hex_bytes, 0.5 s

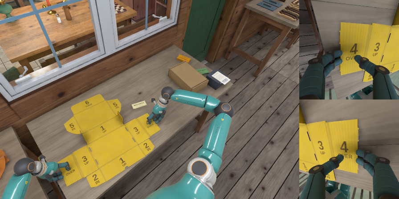R 61 981 598, -29 93 -21, 77 36 52, 30, tips 0 -22 145, 12 25 147, -12 24 147. L -393 982 289, 31 93 20, 76 -37 53, 30, tips 0 22 145, 12 -25 147, -12 -25 147. Base. Camera 1006, 3 79 62, 100 -4 0

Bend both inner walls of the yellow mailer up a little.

8008267F37F9803802CC28008008008007F28028007F37FF7F87DC7F18008097FCCC380080080080080F805800800800800800800
